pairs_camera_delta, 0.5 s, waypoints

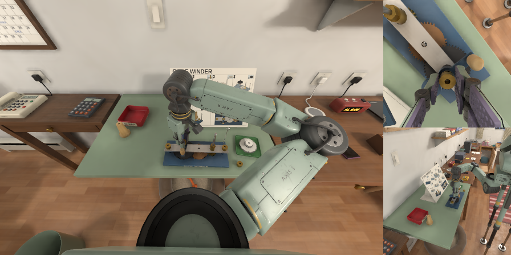R -34 53 526, 0 66 75, -67 56 -49, 24. Base. Head 1 49. Camera 542, 0 -66 -75

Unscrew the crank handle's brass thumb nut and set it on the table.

position x=-1 y=+0 z=+1 rotation rx=+0.5 ry=+20.3 rz=+23.4 grip=+9 | base forward=+0 left=+0 turn_left=+0.0 | head pan=-0.1 tilt=+0.0
